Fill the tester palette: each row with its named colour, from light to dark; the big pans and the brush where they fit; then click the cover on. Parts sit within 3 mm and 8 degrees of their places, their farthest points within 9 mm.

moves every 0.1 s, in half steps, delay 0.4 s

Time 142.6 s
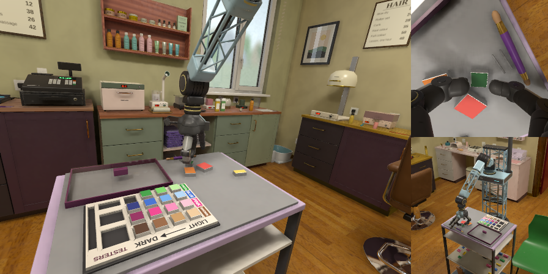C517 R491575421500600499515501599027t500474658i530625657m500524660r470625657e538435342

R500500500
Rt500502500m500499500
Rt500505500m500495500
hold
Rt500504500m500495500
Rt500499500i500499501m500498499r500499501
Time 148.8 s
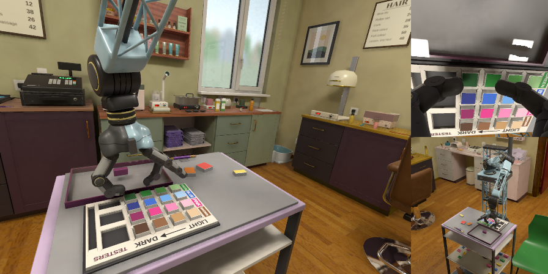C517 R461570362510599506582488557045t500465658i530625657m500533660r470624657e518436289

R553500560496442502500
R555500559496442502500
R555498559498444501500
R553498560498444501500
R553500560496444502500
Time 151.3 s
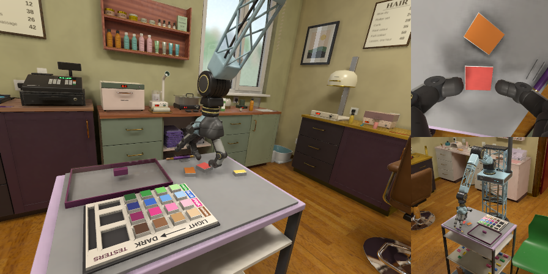C517 R505574415497600503430496571045t500465658i530625656m500533660r470624657e555421351

hold
Rt500505500m500496500
Rt500507500m500495500
R500500500m500495500
Rt500501500m500499499
Rt500501499i500497503m500495498r500497502
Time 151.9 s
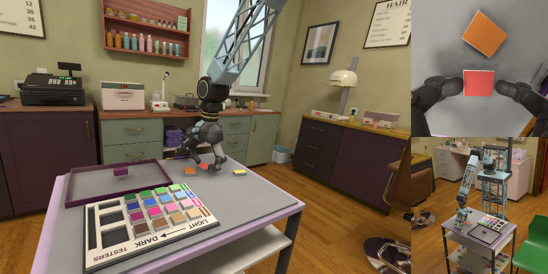C517 R505577415497600503430496571045t500465658i530625656m500533660r470624657e554423352

Rt500501499i500493506m500494498r500493506
R499494498t500502499i500493506r500492506
R499478498i500492506r500492506
R491466484500502500500t500504499i500492506r500492506
R479460457500504500500i500492506r500492505
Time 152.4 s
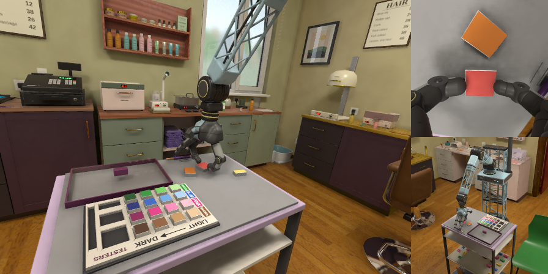C517 R505577415497600503430496571038t500469658i530625657m500530660r470624658e554422352

R466470432500504500500i500492505r500492505
R455482417503506501500i500492505r500492505e469472435
R451494410503508501500i500492505r500494504
R450496406503506501500i500492504r500494503
R453498409502506499500i500494503r500495503
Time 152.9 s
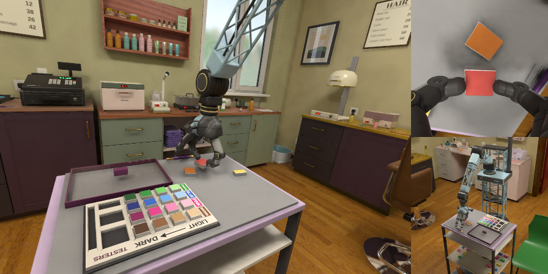C517 R503571411497600503431496572038t500469658i530613666m500529660r470612667e554418347

R453498409500508500500
R450498406501508502500
R451500408503506501500
R451500410503506501500
R451500408501508502500
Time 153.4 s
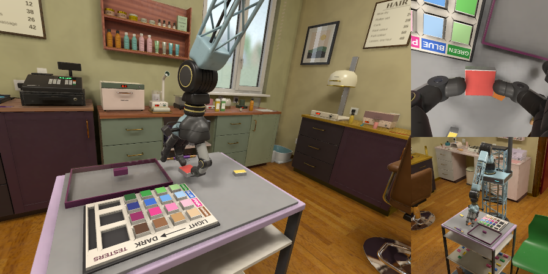C517 R491568387496600505435493576038t500469658i530601673m500529660r470602672e546412330

R452498407501508502500
R452498407503506501500
R451500408503506501500
R451500408501508502500
R455502417501508502500
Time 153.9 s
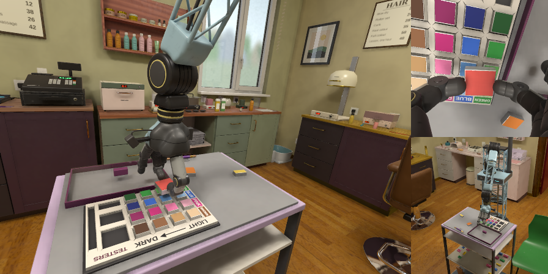C517 R478568362495600507441491580038t500469658i530600673m500529660r470600674e539410312

R461502427503506501500
R470506443503506501500
R483508466
R492510486500502500500
hold
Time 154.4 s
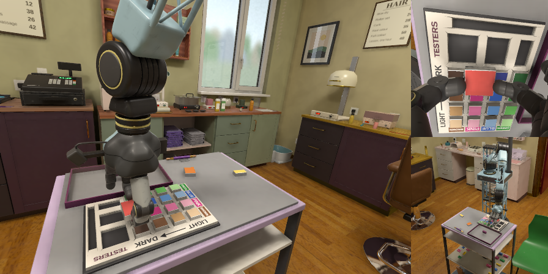C517 R464568335494599509448489585038t500469658i530600673m500529660r470600674e532412289

R499500498
hold
hold
R501508497t500503499i500501500m500496499r500501499
R502514495t500502499i500503499m500497499r500503498
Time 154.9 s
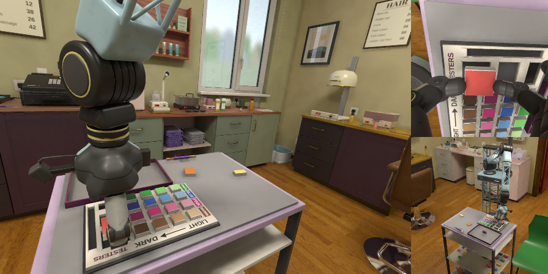C517 R461570329494599510450488586038t500469658i530600673m500529660r470600674e530414285

R500516496i500505497r500505497
R499514498i500506496r500507496
R500512500i500507496m500498499r500507496
R500508500i500506496r500506496
Ri500505497r500505497e497504493
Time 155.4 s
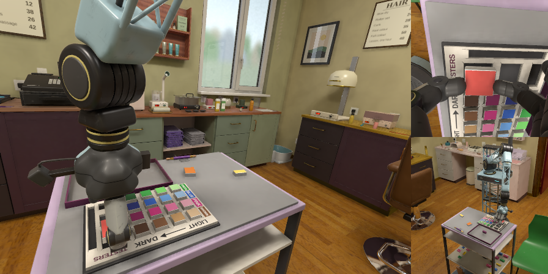C517 R461572328494599510450488586038t500469658i530602673m500530660r470602673e530416285

Rt500501499i500504498r500504497
R502500499500502500500i500503498r500504498
Ri500502499
R500500500i500501499r500502499
hold
